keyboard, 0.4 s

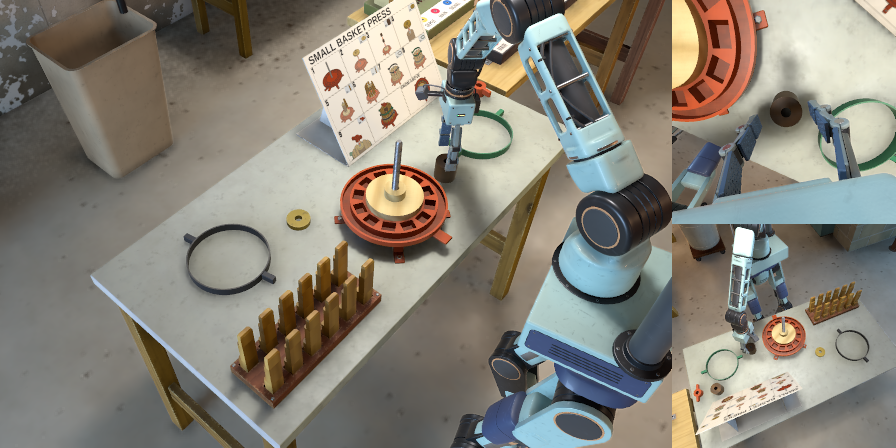R 267 1091 1172, -2 100 -1, -7 1 100, 79. Base. Camera 1176, 0 76 65, 100 1 0

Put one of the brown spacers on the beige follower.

> d2 f1 w2
